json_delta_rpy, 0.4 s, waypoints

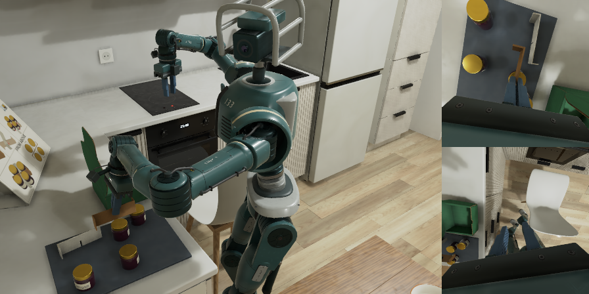R 338 -289 303, 1 0 -100, -59 -81 0, 30. L 469 219 125, 21 12 -97, 51 -86 0, 2. Base. Camera 179 1115 839, -3 -87 -49, -100 3 0

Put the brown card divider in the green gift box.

{"right": {"position": {"x": 0.0, "y": 0.0, "z": -0.1}}, "left": {"position": {"x": -50.5, "y": -89.9, "z": 2.0}, "rotation": {"roll": -0.1, "pitch": 0.7, "yaw": 1.0}, "grip": 0.00}}
